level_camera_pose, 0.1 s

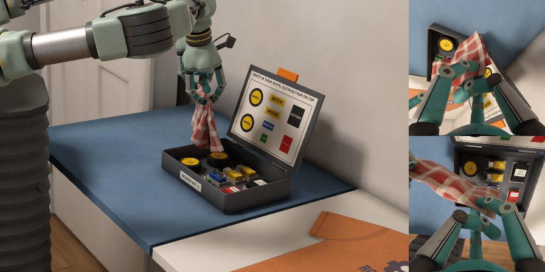R 38 511 1532, 18 97 18, 17 15 -97, 14, tips 0 28 100, 8 2 144, -8 1 144. L 19 512 1655, 21 98 -3, 3 2 100, 14, tips 0 -28 101, 8 -1 145, -8 -1 144. Base. Camera 1494, 2 37 93, 100 -6 0
R509628633518597518517515403014t500500500i500500500m500500500 L505628664521598497503502600014t500500500i500500500m500500500 B500500500

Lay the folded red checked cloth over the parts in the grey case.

R526629626518595524539515409000i493499496m507500498 L514629655526596504484500599000t500499501i492501496m507500497
